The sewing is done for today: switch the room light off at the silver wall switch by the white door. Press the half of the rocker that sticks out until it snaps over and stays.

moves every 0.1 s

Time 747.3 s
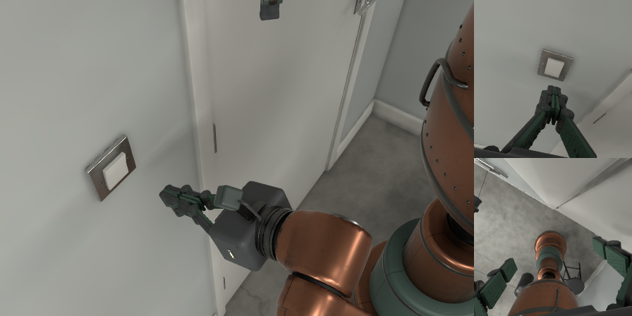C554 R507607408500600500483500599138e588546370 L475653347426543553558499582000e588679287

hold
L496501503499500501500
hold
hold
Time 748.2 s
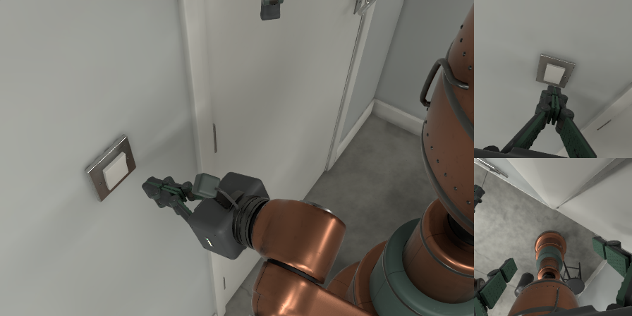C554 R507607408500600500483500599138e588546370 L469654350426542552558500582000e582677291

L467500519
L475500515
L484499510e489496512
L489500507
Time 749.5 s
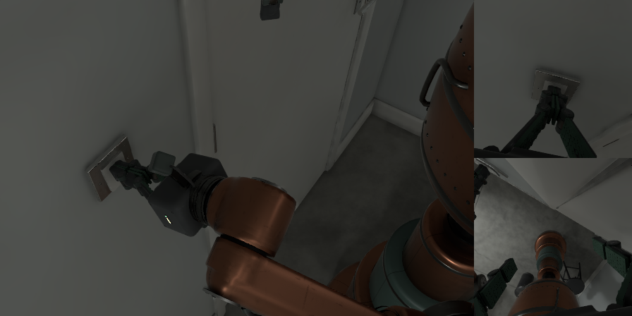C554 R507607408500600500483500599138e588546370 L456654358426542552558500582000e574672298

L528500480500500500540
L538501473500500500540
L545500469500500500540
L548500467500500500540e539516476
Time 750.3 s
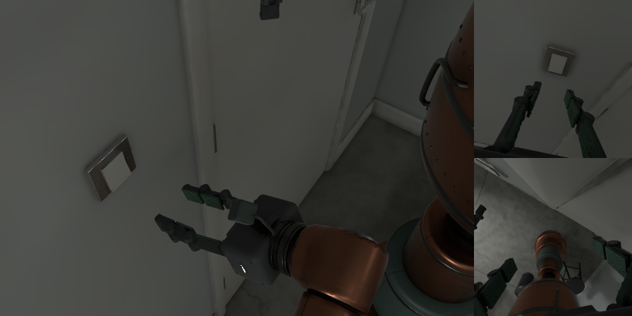C554 R507607408500600500483500599138e588545370 L481654341426542552558501582054e594680283

L526500483500500500540
L517500489500500499540
L509500495500500499540
L503500498500501499540
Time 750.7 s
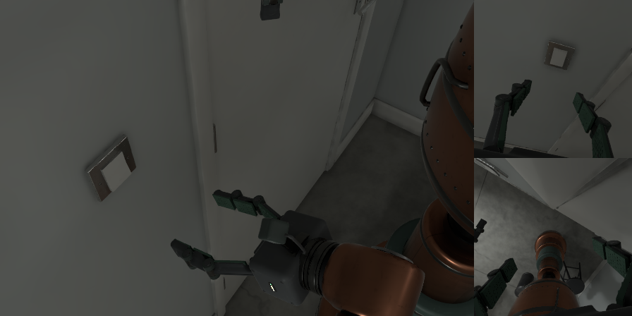C554 R507607408500600500483500599138e588546370 L488654336426542552557500582090e601681280

L501500500500500500540
L500500500500500500539
hold
hold
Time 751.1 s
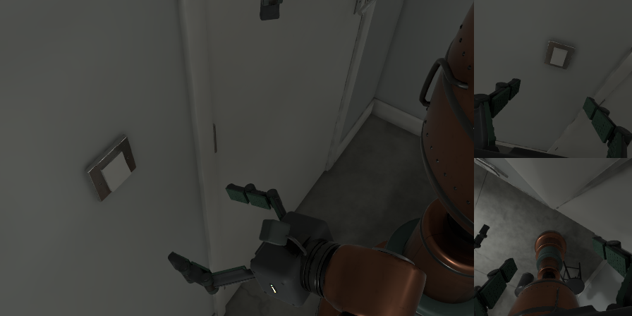C554 R507607408500600500483500599138e588546370 L488654336426542552557500582121e601681280

hold
hold
hold
hold
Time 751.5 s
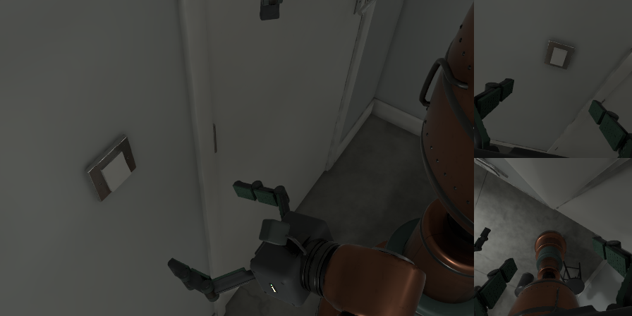C554 R507607408500600500483500599138e588546370 L488654336426543552557500582138e601681280

hold
hold
hold
hold
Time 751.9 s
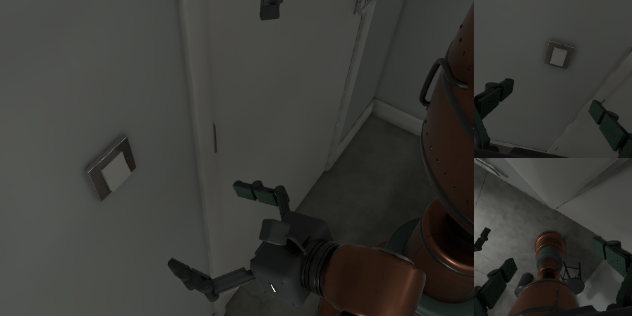C554 R507607408500600500483500599138e588546370 L488654336426543552557500582138e601681280

hold
hold
hold
hold
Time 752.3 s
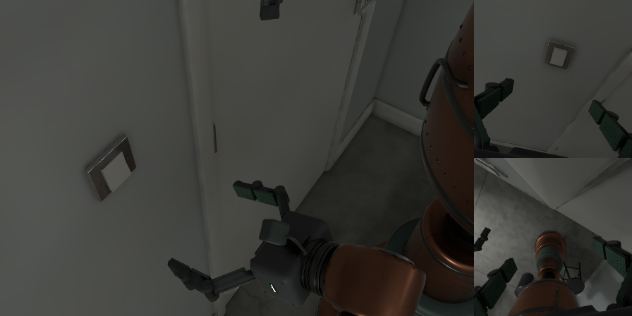C554 R507607408500600500483500599138e588546370 L488654336426543552557500582138e601681280

done
